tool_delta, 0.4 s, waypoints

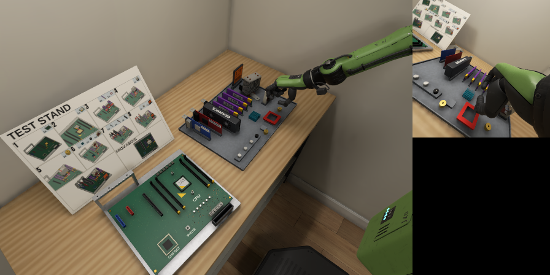R 258 626 677, -27 96 -2, -84 -22 50, 9, tips 17 30 107, 18 64 108, 6 43 74, -10 40 66. Base. Camera 730, 0 78 63, 100 0 0

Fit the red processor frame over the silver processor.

R500493496486478510501t500500500i499500500m500500500r500500500 B500500500
